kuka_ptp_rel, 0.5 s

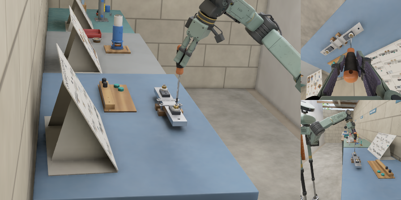R joints 69 114 -59 102 -82 107 -106, 695 -131 242, 32 -24 -92, 59 81 0, 31. Torso joints 583. Base. Camera 1107 1438 681, -18 -92 -35, -98 17 7

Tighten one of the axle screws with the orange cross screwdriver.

PTP_REL {A1 0.07, A2 -0.63, A3 -0.68, A4 0.98, A5 -0.51, A6 -0.65, A7 0.53}
GRIP(0.0)
